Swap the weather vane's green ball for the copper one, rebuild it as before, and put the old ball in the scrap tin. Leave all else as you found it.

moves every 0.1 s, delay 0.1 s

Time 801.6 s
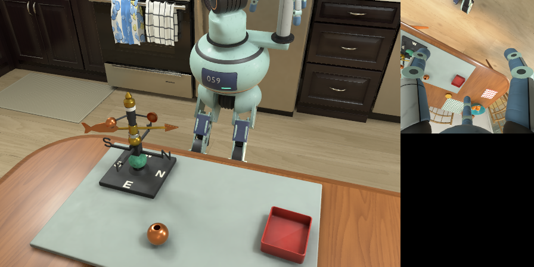C536 R558568481499600500594501467142t500418647i571541647m429541647e528494561

hold
B502502500
B505505500
B511511500
B517516500
B522521500
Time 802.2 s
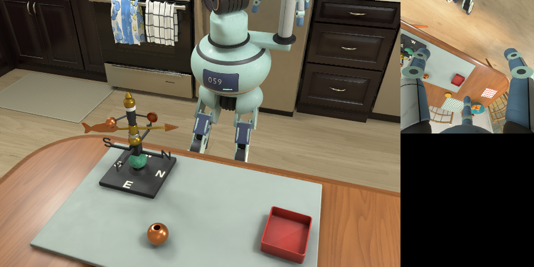C536 R560568477499600500594501467142t500418647i571541647m429541647e530494558

B526526500
B529530500
B532532500
B534534499
B535535499
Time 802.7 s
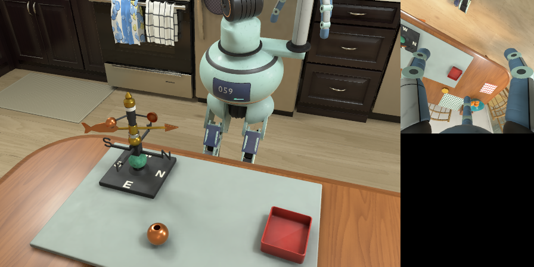C536 R570568457499600500594501467142t500418647i571541647m429541647e539494540

B536536500
B536535500
B534534500
B532532500
B529529500
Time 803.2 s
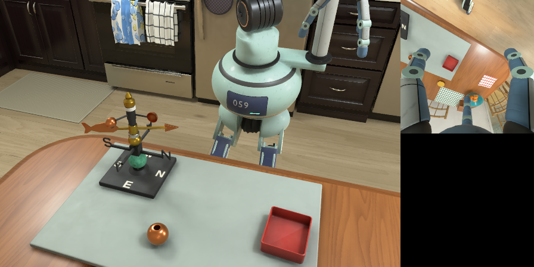C536 R581568432499600500594501467142t500418647i571541647m429541647e550494515

B525525500
B521521500
B517517500
B511511500
B506506500
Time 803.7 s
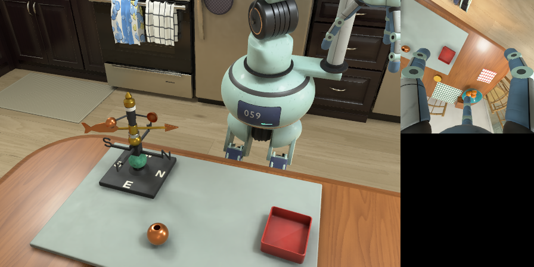C536 R589569416499600500594501467142t500418647i571541647m429541647e559494498

hold
hold
hold
hold
hold
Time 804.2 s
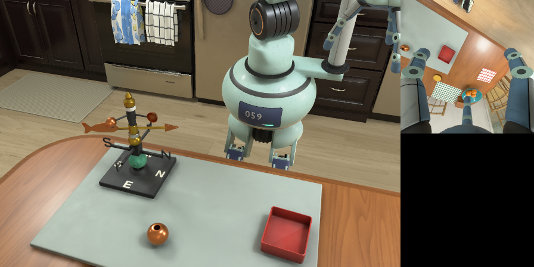C536 R589568416499600500594501467142t500418647i571541647m429541647e559494496

R499494500500501500500t500512500i490494500m510494500
R496487501500502500500
R489487502500506500500t500510499i491495499m509495499
R482491504500511500500t500507499i491495499m509495499
R475497505500515500500t500506500i490495500m510495500
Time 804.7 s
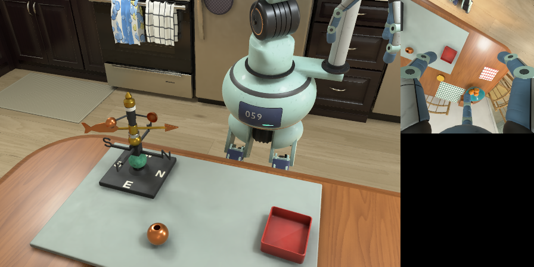C536 R586564416499600500592501460122t500431647i560534647m440534647e559494498

R472502506500517500500t500506500i490494500m510494500
R470505506500519500500t500506500i489494500m511494500
R470505506500519500500t500507500i490494500m510494500
R470505506500518500500t500508500i490494500m510494500
R470505506500518501500t500508500i490494500m510494500
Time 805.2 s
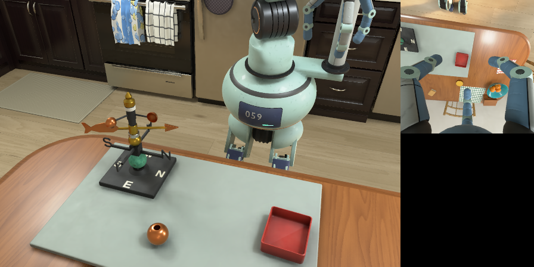C536 R570565420500600500573500432091t500441647i544526647m456526647e556493504

R470505506500518501500t500509500i490494500m510494500
R469505506500519500500t500509500i490494500m510494500
R470505506500519500500t500510500i496497500m504497500
R470505506500518501500t500512500i496497500m504497500
R470505506500518501500t500512500m503499500
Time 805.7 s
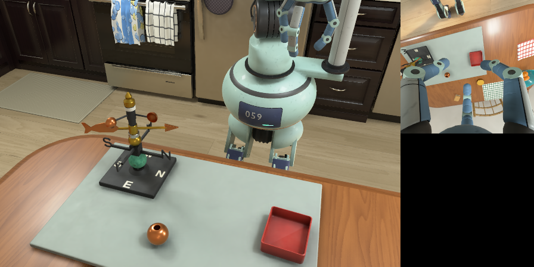C536 R553568423501600500545500411063t500456647i532518647m468518647e556492508

R469505506500519500500t500504499i491495498m509495498
R470505506500518500500t500518494i474485489m526485489
R470505506500518501500t500508498i491495497m509495497
R470505506500518501500t500499502i508505503m492505503
R470505506501518500500i515509506m485509506
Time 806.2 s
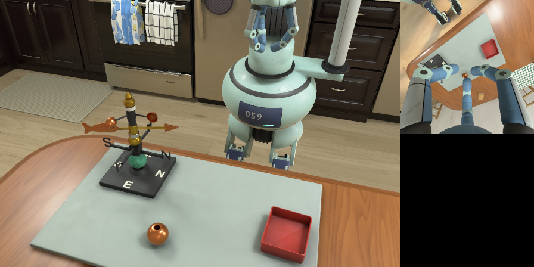C536 R537571427500600500512499401026t500473644i516509642m485509642e557492510

R470505506501519500500
R470505506500519501500
R470505506500518501500
R470505507500518501500
R469505506500519501500
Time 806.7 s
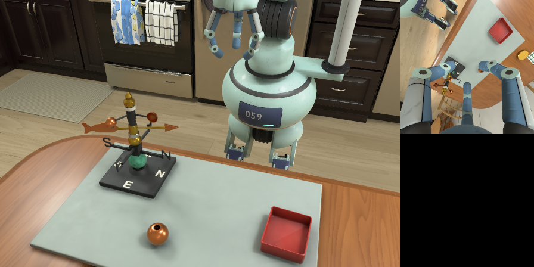C536 R520574430501600500476500403051t500466647i529517647m471517647e557492507

R470505506500519500500
R470506506500518500500
R470506506500518501500
R470505506501518501500
R470505506500519501500
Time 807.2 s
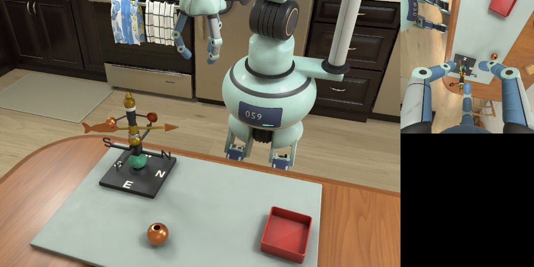C536 R504577433500600500444500417051t500466647i529517647m471517647e554493502

R470505506500518500500
R470505507500518500500
R470505506500518501500
R470506506500519501500
R470505506500519500500
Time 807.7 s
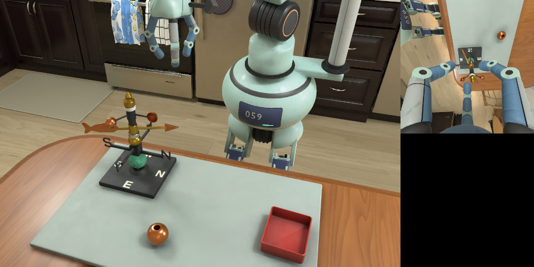C536 R487580437500600500419500441051t500466647i529517647m471517647e547495496

R469505507500519500500
R470505507500518501500
R471505506500518501500
R470506506500518500500
R470506506500518500500
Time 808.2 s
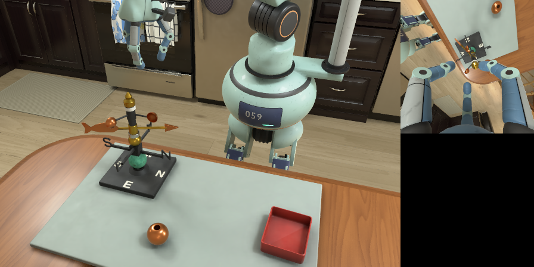C536 R471582440500600500404500474051t500466647i529517647m471517647e538498492

R475509505500515501500
R481512504500512501500
R489518503500507500500
R496522501
R499517500
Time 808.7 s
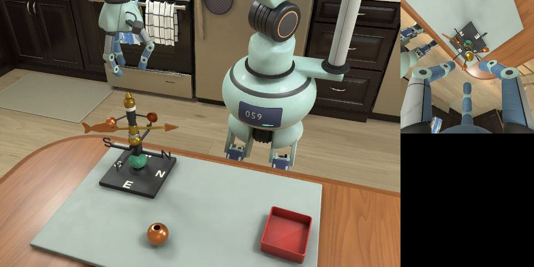C536 R460590443501600500400501495051t500466647i529517647m471517647e530502488

R501508499500500501500
hold
hold
hold
R497504500t500506500i495497500m505497500
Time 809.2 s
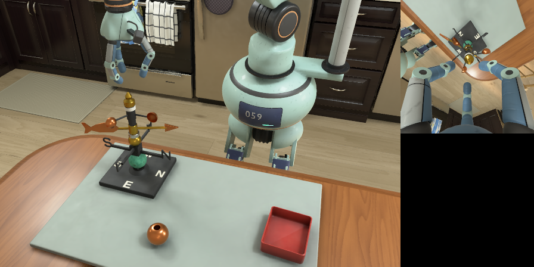C536 R460593442500600500400500495051t500466647i529517647m471517647e529502488

R495511499
R496521499t500506500i495497500m505497500
R498530499t500506500i495497500m505497500
R500534500t500506500i495497500m505497500
R500533500t500506500i495497500m505497500
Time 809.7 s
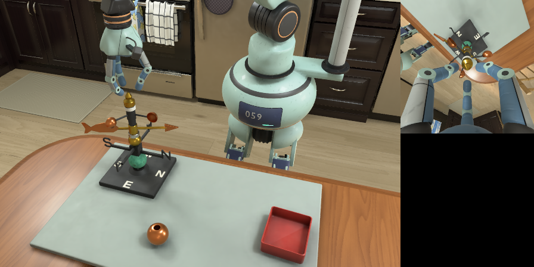C536 R459604442500600500400500495036t500474647i523513647m477513647e525505485

R500524500500500500500t500506500i495497500m505497500
R500515500t500506500i495497500m505497500
R500506500t500506500i495497500m505497500
Rt500503498i496498498m504498498
Rt500509495i489494494m511493494
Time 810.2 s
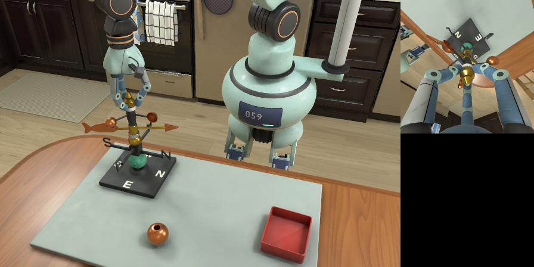C536 R459613442500600500400500495024t500481648i518510648m483510648e522507483

Rt500514492i483489489m517489489
Rt500516492i481488488m519488488
Rt500515493i482489489m518488489
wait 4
R500499501
hold
hold
R500499501500477500500
R500499501500454500500
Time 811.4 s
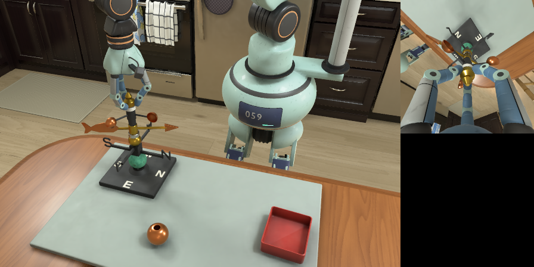C536 R459613442500600500400500491021t500482646i516510646m484509646e522507483

R500499501500446501500i484486490
R499499501500445501500i487482490m521494490
R498499501500445501500i488479490m521498490
R499499500501446501500i489477490m520502492
R500498499501445501500i491474490m519506493
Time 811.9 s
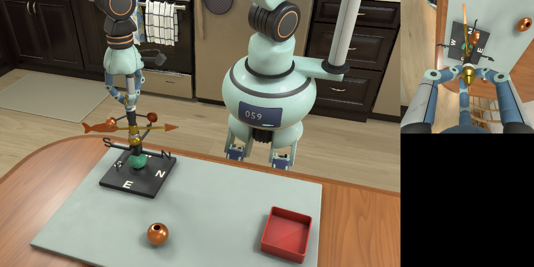C536 R458613442500600500454500411020t500483646i511517645m484500644e522507483

R500499499500447500500i492472490m520507493
R500499500500467500500i491473489m520507492
hold
hold
Ri481481487m514500493
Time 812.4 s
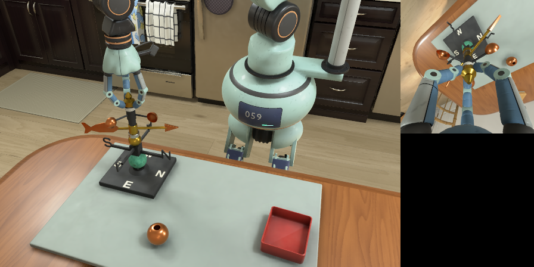C536 R457613442500600500513500401020t500483646i521508647m489508645e521508483

R504499501500497500500
R504499501500480500500i479484487m513498494
R504499501501463500500
R504499501501456500500
R503500501501454500500
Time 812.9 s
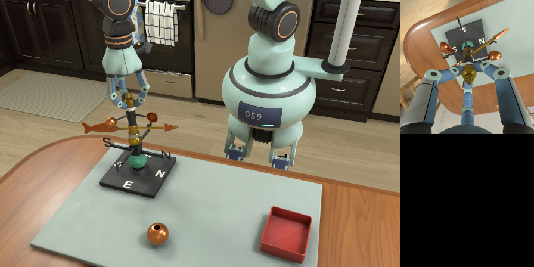C536 R457613441500600500548500413020t500483646i521508647m488509645e522507483

R503500502501453500500
R503499502500453500500
R502499503500454500500t501513493i479484487m513497494
R502499503501453500500
R502499503501453501500
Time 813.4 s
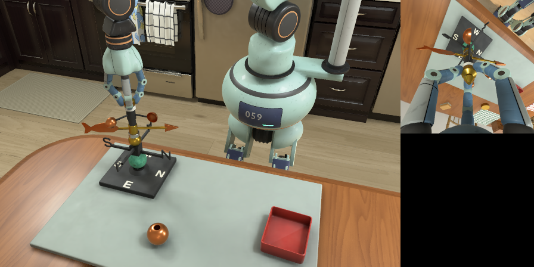C536 R458613441500600500598500481020t500483646i521509647m488508645e522508482

R501500503500457501500
R500500504500473500500t501513493i478485486m513498494
hold
hold
R499499503
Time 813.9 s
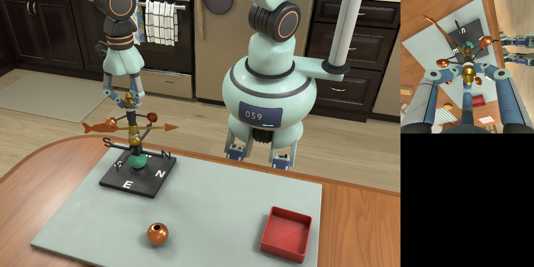C536 R459613441500600500595500532020t500483646i520510647m487508645e522508482

Rt501510495i484488491m509498496
R499499504500502500500t500503499i494496498m503500499
R499499504500505500500t500499500i501500500m499501500
R499500503500506500500t500497500i503501500m498502500
R500500503500509500500t500496500i504502500m498502500
R500500502501527500500
R500500501501545500500i501500500m500501499
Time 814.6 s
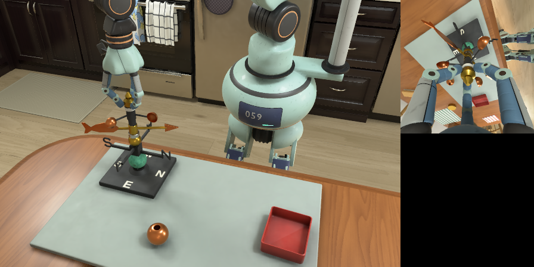C536 R458613442500600499597500523027t500479646i522511647m482510646e522507483

R500500500500552500500m501500499
R500500500499554500500m501499499
R500500500500555499500
R500500500500554499500
R500500500500553500500
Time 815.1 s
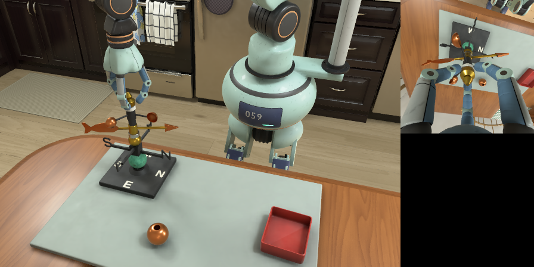C536 R458612442500600500576500434030t500478646i523511647m482511646e522507483

R500500501500554500500
R501500501500554499500
R501500500500554499500
R500500500500554500500
R500500500500554500500
